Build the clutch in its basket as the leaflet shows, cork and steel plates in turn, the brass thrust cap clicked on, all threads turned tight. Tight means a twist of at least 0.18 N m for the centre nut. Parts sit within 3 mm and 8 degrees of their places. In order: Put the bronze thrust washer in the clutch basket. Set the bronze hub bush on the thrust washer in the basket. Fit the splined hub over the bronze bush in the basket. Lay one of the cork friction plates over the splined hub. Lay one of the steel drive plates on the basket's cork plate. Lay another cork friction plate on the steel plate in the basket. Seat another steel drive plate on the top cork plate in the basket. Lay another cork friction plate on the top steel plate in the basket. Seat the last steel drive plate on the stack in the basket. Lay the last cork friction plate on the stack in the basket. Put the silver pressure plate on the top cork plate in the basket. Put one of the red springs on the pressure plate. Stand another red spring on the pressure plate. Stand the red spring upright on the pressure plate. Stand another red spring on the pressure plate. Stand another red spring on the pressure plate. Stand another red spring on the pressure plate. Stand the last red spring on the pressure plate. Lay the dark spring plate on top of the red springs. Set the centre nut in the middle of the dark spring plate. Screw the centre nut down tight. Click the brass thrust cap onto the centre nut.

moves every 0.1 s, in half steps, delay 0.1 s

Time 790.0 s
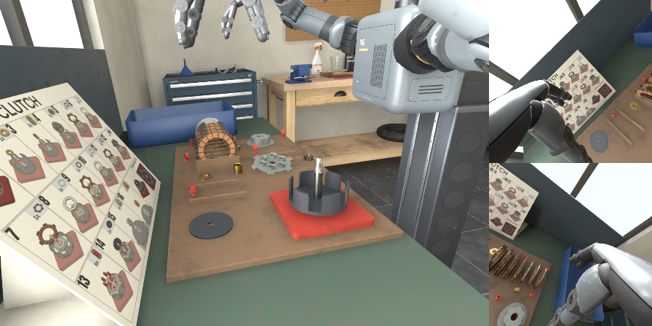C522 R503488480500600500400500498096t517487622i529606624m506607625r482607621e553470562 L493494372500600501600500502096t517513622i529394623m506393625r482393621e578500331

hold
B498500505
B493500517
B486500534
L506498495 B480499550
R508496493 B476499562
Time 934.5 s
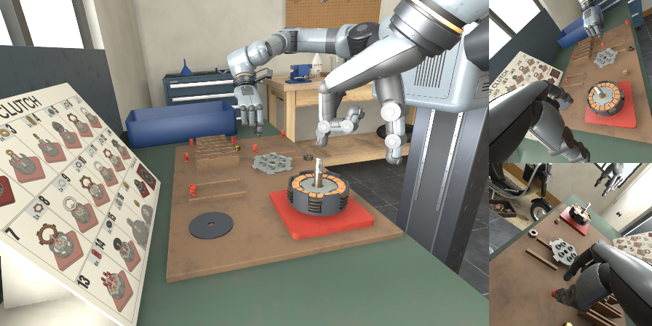C522 R506557454500600500514500401004t525527624i525561624m506535576r488533568e547494551 L535530338499600500577501436060t517505624i528401625m506456575r487460567e638502329

Lt500506498
hold
hold
hold
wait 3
R490482497500506500500 L495508524499498502500t500494502i499507501
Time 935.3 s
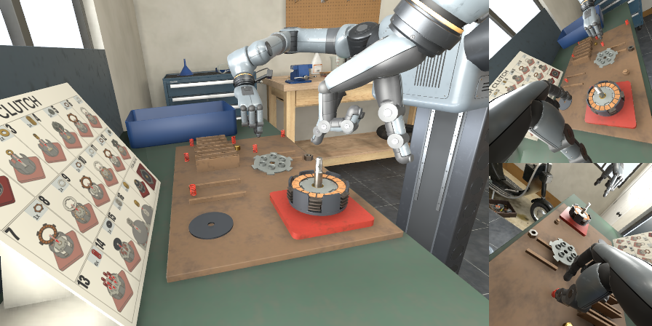C522 R506557454500600500514500401004t525527624i525561624m506535576r488533568e547494551 L535530338499600500577501436071t517513622i529395624m506456575r487460567e638502329

R477462490500512500500 L490518550499496502500t500488502i499513501
R462438484500518500500 L484530581499494502500t500486502i498515499e497508500
R451422478500524500500 L478538601499494504500i499513494e490514503
R448414476500528500500 L474542613501494506500t500494500i499513487e482520504
R450418477499526502500 L474542616501494506500i499512486
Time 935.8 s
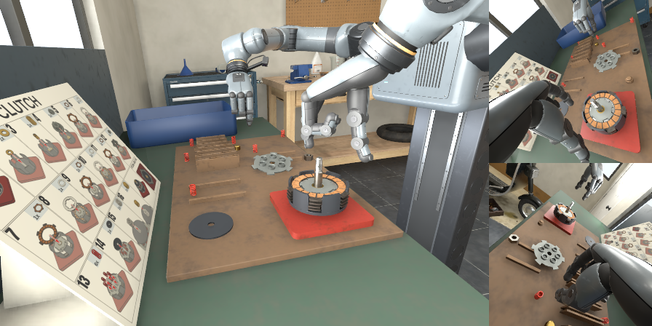C522 R498545451500600501501501400004t525527624i525561624m506535576r488533568e545491549 L531536354497600499579501439049t517500625i527412623m506456575r487460567e637505330

R462440484497520500500 L476542617501492506500t500499496i500503493
R474460491499512502500 L475540619501492506500t500494492i500503496
R488482496500506500500 L475542619501494506500t500488485
R497494498 L473542618500494507500t500489486
L474542616500492507500t500494499i499505498m500500499r500500499
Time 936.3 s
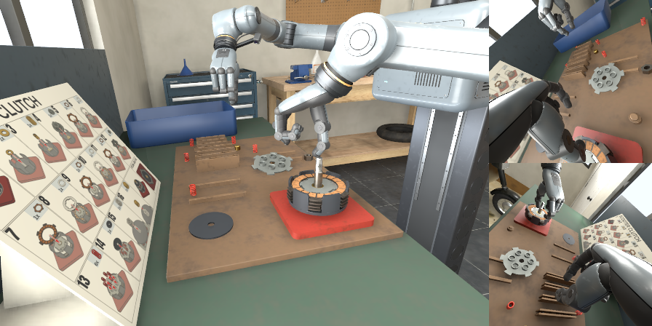C522 R490531447500600500485500401004t525527624i525561624m506535576r488533568e542489544 L524548385494600499583505444033t517490617i527423609m506456575r487460567e626514333

L474542616501492506500t500503501i500500501m500499500r500500499
L474540613501494506500t500501499i500501500m500500501r500500499
L476538605501494506500t501493495i500506498m500500498r500500499
L482530579501494506500t500501498i500499500m500501500r500500501
L488520552t500501500i500499500r500500501
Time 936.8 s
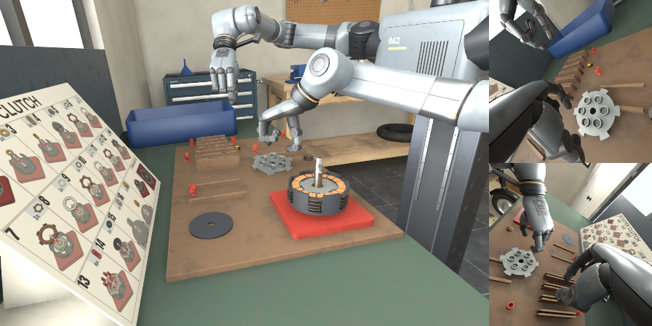C522 R490531446500600500485500401004t525527624i525561624m506535576r488533568e542489544 L517559416490599499586508449026t517484610i526427608m506456575r487460566e609527345

L495510524t500502498i501495501m500500501
Lt500499498
hold
hold
L501518498
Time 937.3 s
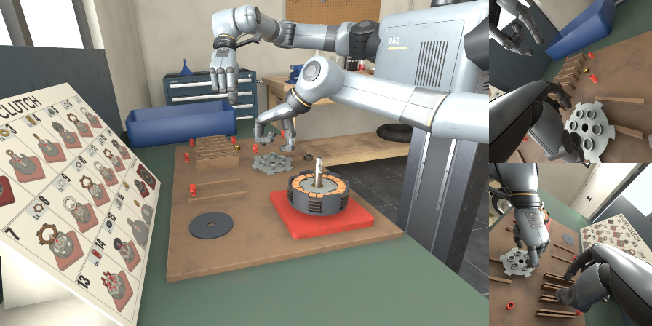C522 R490530446500600500485500401004t525527624i525561624m506535576r488533568e542489544 L515561423488599499586510450027t517484608i527424608m506456575r487460567e605530349

L502534497502500501500
L501538498
L500532500
L499524504
L499514502
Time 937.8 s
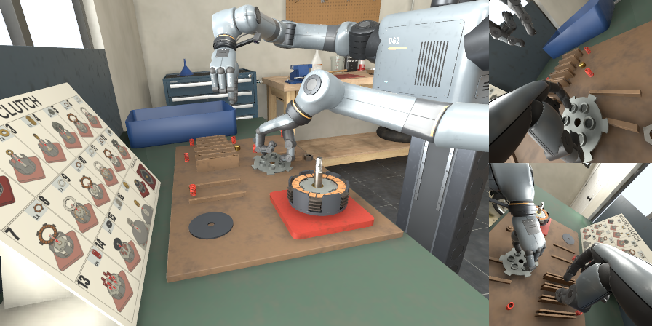C522 R490531446500600500485500401004t525527624i525561624m506535576r488533568e542489544 L515568423488599499586510450027t517483608i527424608m506456575r487460567e607533350

L500508500
Li500500501
hold
hold
Lt500495500i499505500
hold
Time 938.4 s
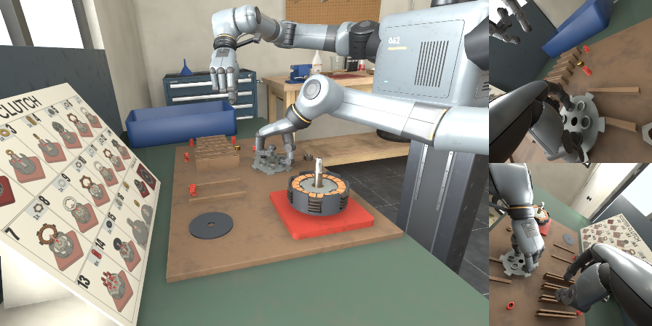C522 R490530446500600500485500401004t525527624i525561624m506535576r488533568e542489544 L515570423487599499586511450026t517483607i527425609m506456575r487460567e607534350

Lt500497500i500502500
Lt501497499i500504498m500500499r500500499
Lt501492498i499508496m500500497r500500497
Lt502488497i499512495
Lm500500497r500500497
Li499513496m500500497r500500497
Lm500500497r500500497
Lm500500497r500500497
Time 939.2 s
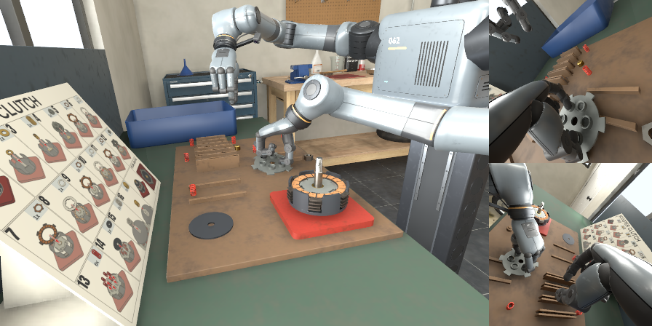C522 R490530446500600500485500401004t525527624i525561624m506535576r488533568e542489544 L515570423487599499586511450023t516481607i526426609m506456570r487460562e608534350

hold
L502498501t502488497i499513495m500500497r500499497
L502490501
L501470498t502490498i499511496m500500497r500499498
L500444493t502494498i499507497m500500497r500499498
L504420478499500502500t502494499m500499498e495456476
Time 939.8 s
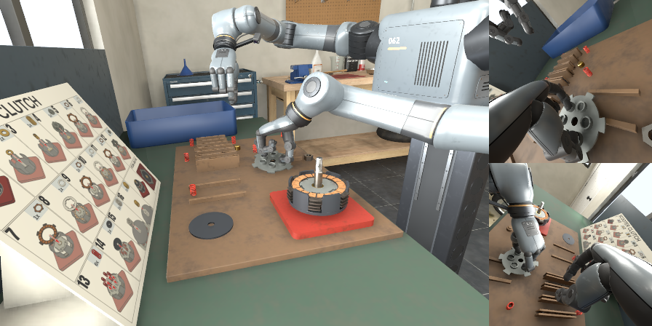C522 R489531446500600500485500401004t525527624i525561624m506535576r488533568e542489544 L515568423488599499586510450023t516481608i526427609m506456566r487459558e607533350

L514408455497502500500t502493498i499508497r500499499
L520404435496504499500t502491498i499509497
L522410421496504499500t502490497i499510496
L525434411494506498500t502489497i499511496
L529464396490510497500t502487497i499512495
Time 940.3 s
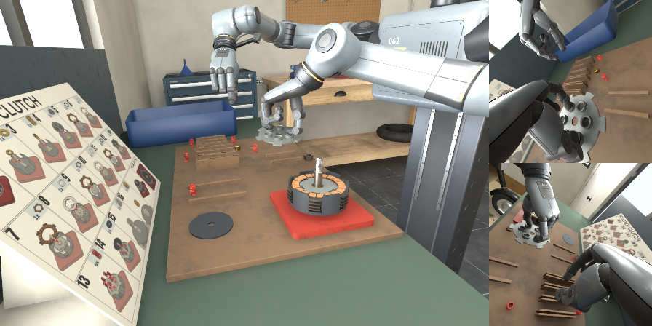C522 R490531446500600500485500401004t525527624i525561624m506535576r488533568e542489544 L519545410487599497585510449024t517481608i526427609m506455564r486458556e611520340

L532488386487514498500
L532498381487514498500
L531500383490510497500
L530498387494506498500
L526504409496504499500
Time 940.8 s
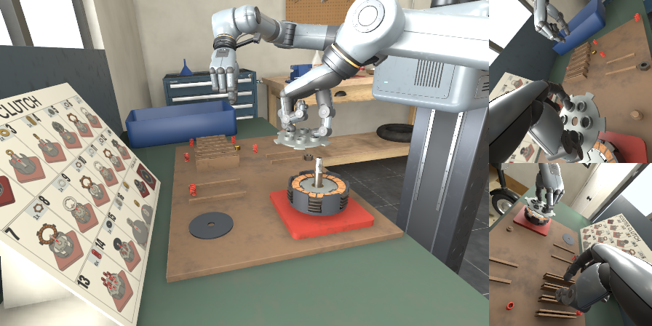C522 R490530446500600500485500401004t525527624i525561624m506535576r488533568e542489544 L527540380487599489579503439023t517481608i526427609m506455564r486457556e631510331

L517516445
L505518474
hold
L500500500
hold
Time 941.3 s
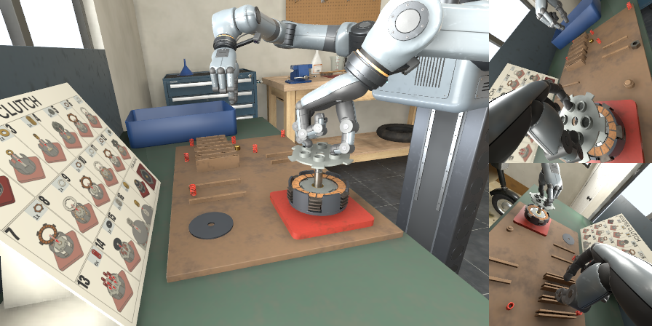C522 R490531446500600500485500401004t525527624i525561624m506535576r488533568e542489544 L531543366487598487578502438023t517481608i526427609m506455564r486457556e639508330

hold
hold
L500500500
Rt499495501i501507502m500501505
Rt497483502i502519503m500507521r500501500
Rt494471500i503535501m500532541r500504499
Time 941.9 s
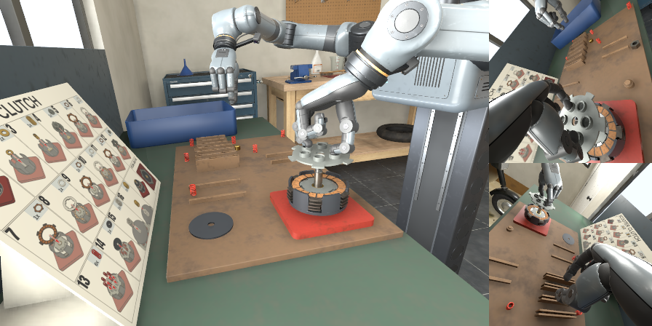C522 R490531446500600500485500401006t525527624i525563625m506535578r488533568e542489544 L531543366487598487578502438023t517481608i526427609m506455564r486457556e639508330

Rt493467498i503536498m500562542r500505501
Rt495475496i502525496m500556526r500505501
Rm500536506r500504500
Rm500519499
Rr500501499
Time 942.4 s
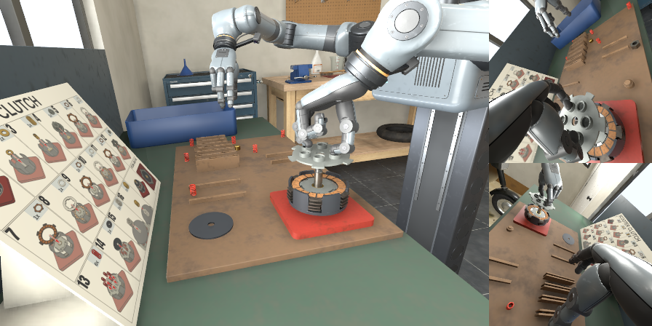C522 R490531446500600500485500401095t517489622i529605624m506596626r487539568e542489544 L531543366487598487578502438023t517481608i526427609m506455564r486457556e639508330

hold
hold
Rt499510502i499493501m500497500 L500502497496502502500
Rt499515502i499487501m500491500 L500508497493502502500e500494500
Rt500517502i499486501m500489500 L500520497
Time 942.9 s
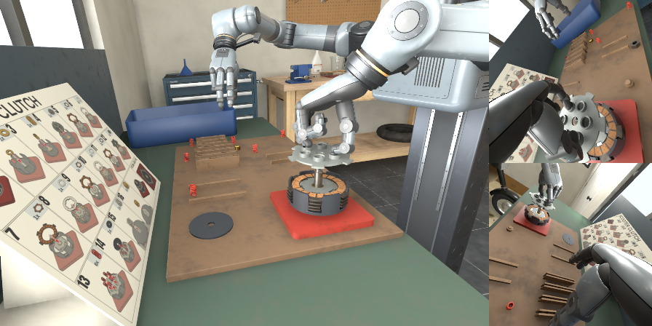C522 R490531446500600500485500401096t517489622i529604624m506606625r487540567e542489544 L531543366487598486578502437023t517481608i526427609m506455564r486457556e639508330

Rt500512500i499488500m500489500 L498528499
Rt500511500i499488500m500489500 L500530500
Rt500512500i499489500m500488500 L500520500499500502500
Rt500515500i499488500m500488500 L502510501
Rt500512500i499488500m500488500 L502502501
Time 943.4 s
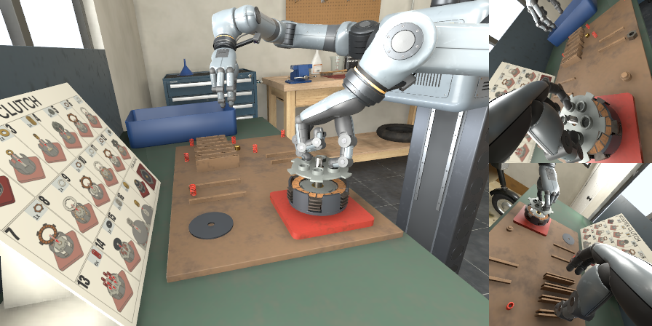C522 R490531446500600500485500401058t517511624i527582625m506588625r487540567e542489544 L531549365486598484578501437023t517481608i526427609m506455564r486457556e640509330

Rt500509500i499488500m500488500
Rt500509500m500488500
Rt500502500i499494500m500488500
Rt500504500i500496500m500494500
Rt500500499i500499500m500499500
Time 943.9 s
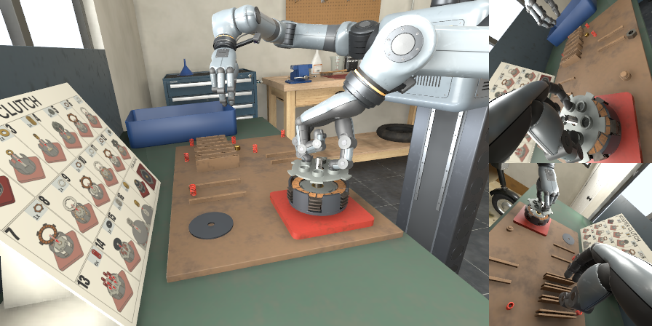C522 R490531446500600500485500401026t517526624i525567625m506570625r487540567e542489544 L531549365486598483578501437023t517481608i526427609m506455564r486457556e640509330

Rt501508498i500496499m500498499r500500499
Rt500502500i500499500m500497500 L500502500502500497500
Rt500507499i500496499m500495499r500500499 L498506499506500492500
Rt499497501i500501500m500499500 L497508500509498492500
Rt500498500r500500501 L497510500510498490500
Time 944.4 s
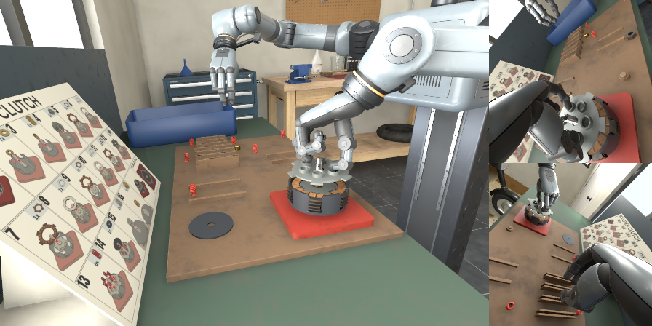C522 R490530446500600500485500401017t517531623i525563625m506564625r487540566e542489544 L531550365488598485578500437023t517481608i526427609m506455564r486457556e639510330

L498510499508500489500
L500510500507500490500
L500510500505500494500
L500510500
L500508500
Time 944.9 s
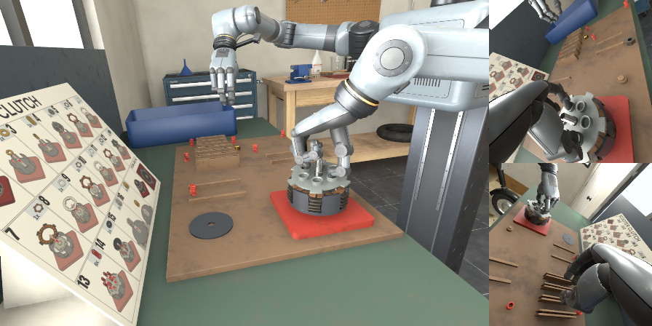C522 R489531446500600500485500401019t517529623i525564624m506565624r487540567e542489544 L531553366497600493578498438023t516481608i526427609m506455564r486457556e636511331

L500508500
L500510500
L500512500503500500500
L500512500504500498500
L500510500504500495500
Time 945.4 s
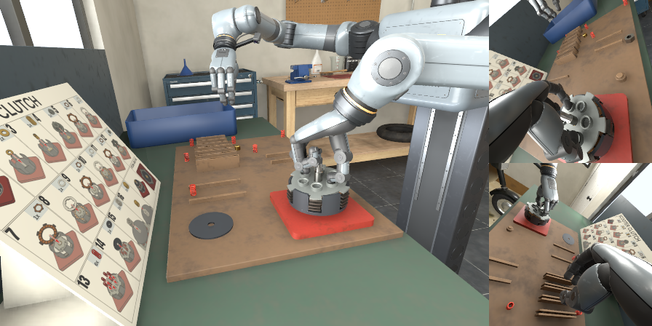C522 R490531446500600500485500401019t517529623i525564624m506565624r487540567e542489544 L531556366497600494578498438023t516481608i526427609m506455564r486457556e636512331

L500508500
hold
hold
R511516506500494500500 Lt503489496i499511496
R524538511500488500500 L500502500t501495499i499505499
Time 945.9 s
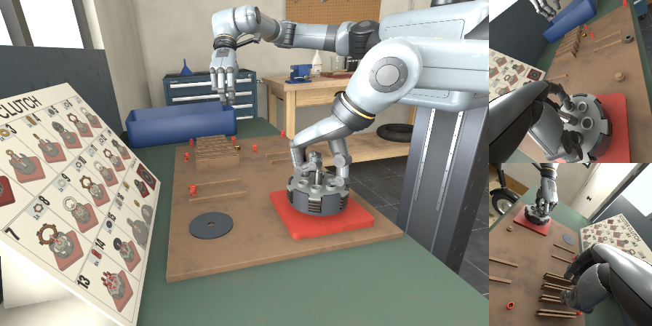C522 R490530446500600500485500401019t517529623i525564624m506565624r487540567e542489544 L531557366499600495578498438023t516481608i526427609m506455564r486457556e635513331

R538564516500480500500 Lt500501500i500499500
R547580521500476500500
R552586524502474501500e519512525 Lt500502500i500498500
R550580523500474500500e517510521 L500498500t500503500i500497500
R538560516500480500500e512510514 L500476500
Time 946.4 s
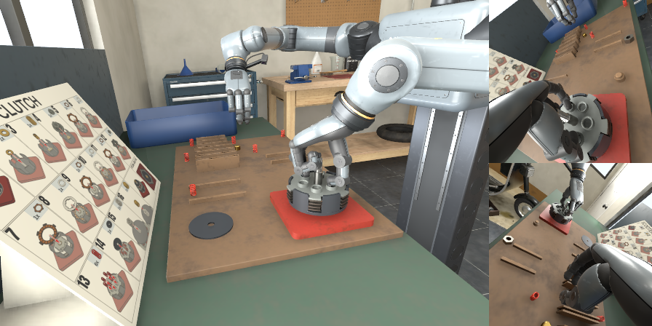C522 R500548451500600500503500400019t517529623i525564624m506565624r487540567e545492550 L531558366499600495578498438024t517481608i526426609m506455564r486457556e635513331

R524540511500488500500e507508508 L500448500
R511518506500494500500 L500424500m500501503r500501503
L495418504500498500500m500501507r500502506
R500500500 L465438513500488500500i500501500m500502507r500502508
L431470525502476501500t501500500m500500506
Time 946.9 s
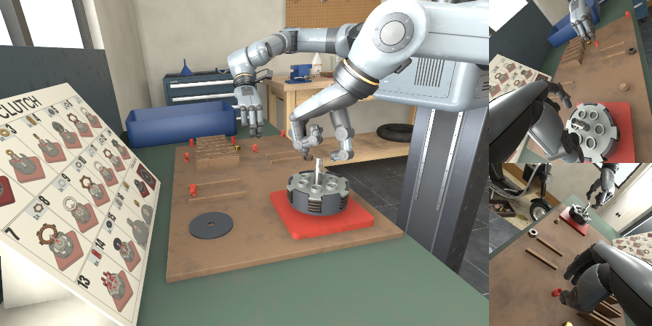C522 R506557454500600500514500401019t517529623i525564624m506565624r487540567e547494552 L530543366499600495578498438028t516484608i527423609m506456567r487459559e634508330

L404504537503468500500m500500505r500500504
L389528544503464500500
L385538546503460502500r500500502
L385540546502460504500
L385540546502460504500e405510566
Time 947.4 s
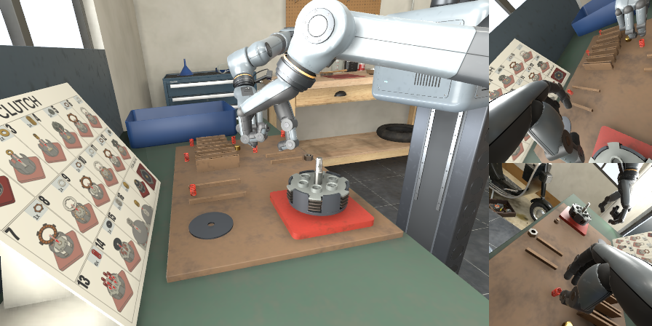C522 R505557454500600500514500401019t517529623i525564624m506565624r487540567e547494552 L505545375501600498593498463027t517484608i527424609m506457574r487460566e611513339

L385540546502460504500e406506577
L386538544502462504500
L395536543500466503500
L417528533499472504500
L446518522499480504500
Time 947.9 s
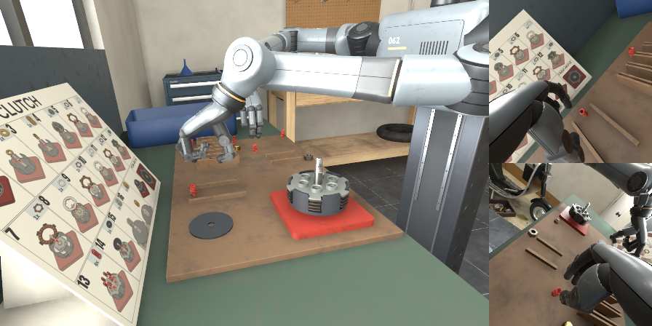C522 R505557454500600500514500401019t517529623i525564624m506565624r487540567e547494552 L475555387502600501600498497027t517484608i527424609m506457574r487460567e586514361

L474510508
hold
hold
L500502500
R500502500
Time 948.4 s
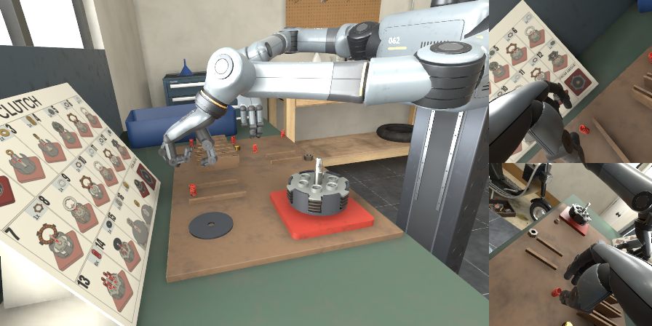C522 R506557454500600500514500401019t517529623i525564624m506565624r487540567e547494552 L468557389500600500600500506027t517484608i527424609m506457574r487460567e581514369

R501514498
R501528498501500498500
R501536498
R501536498
R502530501
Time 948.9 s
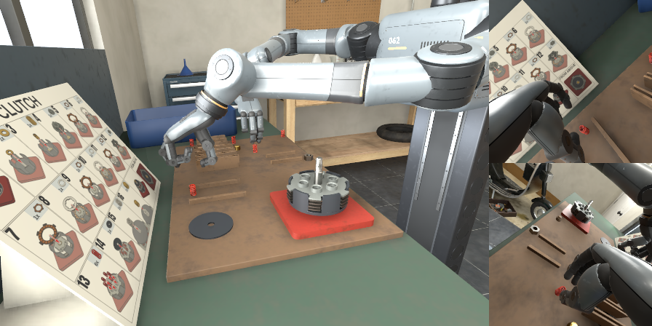C522 R506562454500600500514500401019t517529623i525564624m506565624r487540567e546496551 L468558389500600500600500506027t517484608i527424609m506457574r487460567e581514369

R502522501
R500512500
hold
hold
R503500500
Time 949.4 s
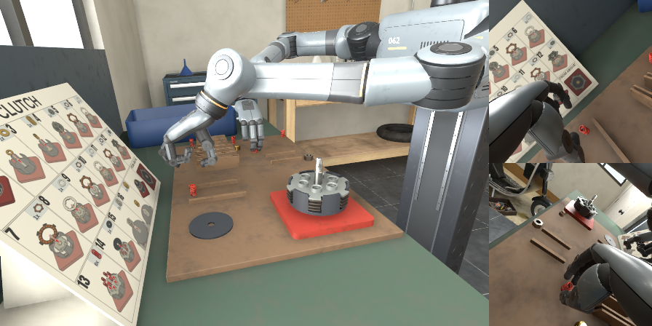C522 R506567454500600500514500401019t517529623i525564624m506565624r487540567e546498550 L468558389500600500600500506027t517484608i527424609m506457574r487460567e581514369

Rt500502500i500498500m500497500
R500500500t500504500i500496500m500495500
Ri500496500
Rt500503500i500496500m500495500
Rt500503500i500496500m500495500
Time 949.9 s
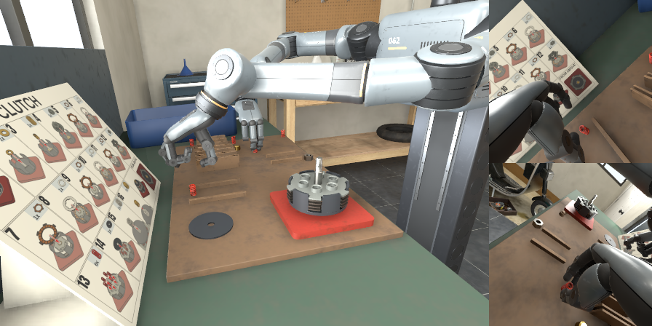C522 R506567454500600500514500401012t517532623i525561624m506560624r487540567e546498550 L468558389500600500600500506027t517484608i527424609m506457574r487460567e581514369

Rt500503500i500495500m500495500
Rt500503500i500495500m500495500
Rt500499500i500498500m500499500
Rt500504499i500499499m500498499r500500499
Rt501509497i500497498m500497497r500500497
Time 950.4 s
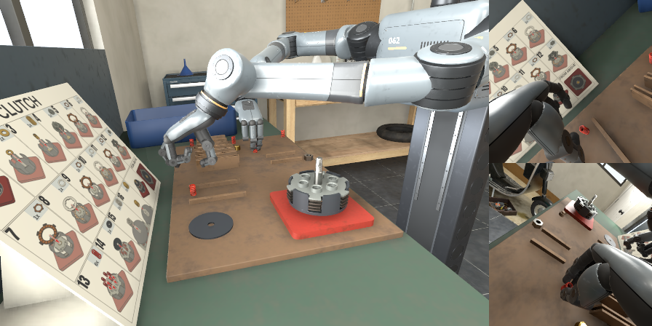C522 R506567454500600500514500401007t517533624i524557625m506555625r487540567e546498550 L468558389500600500600500506027t517484608i527424609m506457574r487460567e581514369

R500496500t501513496i500496498m500495497 L504498498
R501474498r500500497 L519492485500504500500
R504452491500502500500t501510497i500495498r500500497 L539486465500508500500
R513448457500514500500r500500497 L564478443500514500500
R522456419500528500500r500500497e478490473 L583472427500520500500
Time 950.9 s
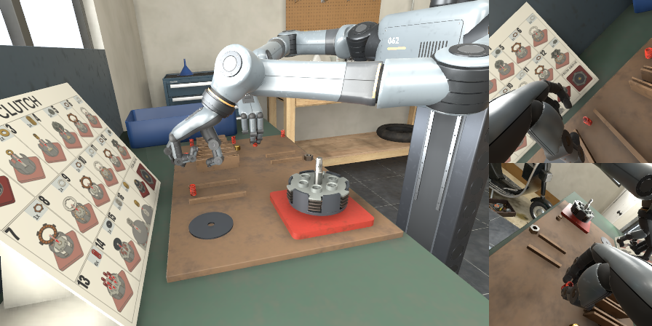C522 R506561452500600500512500401004t517535623i524557624m506555624r487540563e546496551 L474556385499600500600501502027t517484608i527424609m506457574r487460567e584515363

R528466393500536500500r500500497 L593468417501522498500e583492407
R532474386500538500500 L595468414501524498500e589484417
R534478383499540502500r500501497 L595466419501524498500
R532478381499540502500 L596468420500524497500
R531478383499540502500 L595468419500524497500
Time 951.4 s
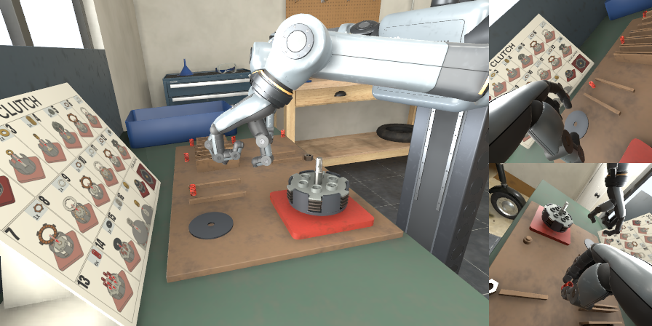C522 R515553423501600501478501402004t517535623i524557624m506555624r487541558e537497538 L498547363498600500598501481027t517484608i527424609m506457574r487460567e607513341

R531478383499540502500r500501499 L594468416501524498500
R531478383499542502500 L594466416502522497500
R532476381499542502500 L595466419501522496500
R531478383499540502500 L595466419500524497500
R530480385499538502500 L595466419501524498500e572462487
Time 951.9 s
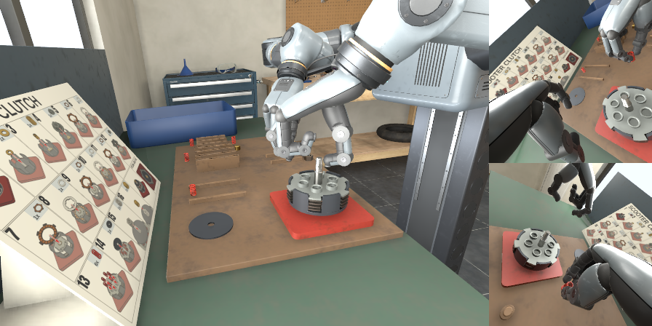C522 R523547392501600501444501417004t517535623i524557624m506555624r487542557e528503507 L524538342499600499592501461027t517484608i527424609m506457574r487460567e631507331

R526490399499534502500 L592468419501522498500e569460492
R521502423499528502500e518496403 L584470426501522498500
R511518458499516502500 L565474444501518498500
R502528487 L542482464501510498500
R499524502 L521492483501504498500
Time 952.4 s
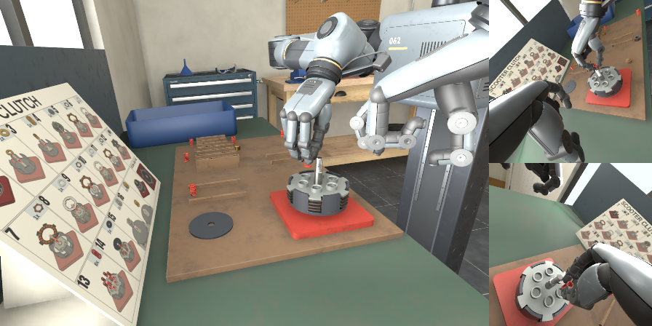C522 R529547372500600500426500433004t517535623i524557624m506555624r487542557e531503480 L545531323498600500584501445027t517484608i527424609m506457574r487460567e648498329

hold
hold
R500500500
hold
Lt500501503i500496505m500500504
Lt499508511i501487513m500497521
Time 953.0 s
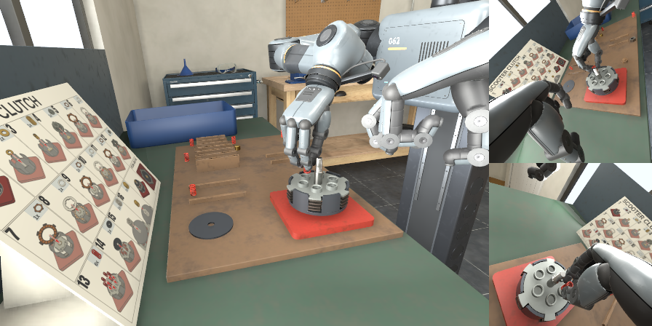C522 R529549372500600500426500433004t517535623i524557624m506555624r487542557e531505480 L547530322499600500583501444027t517484608i527424609m506457574r487460567e650497329

Lt499519514i502477514m500477541
R500500500 Lt500526511i502476508m500444544
Lm500446528
Lm500463509
Lt500505499i500499499m500482499
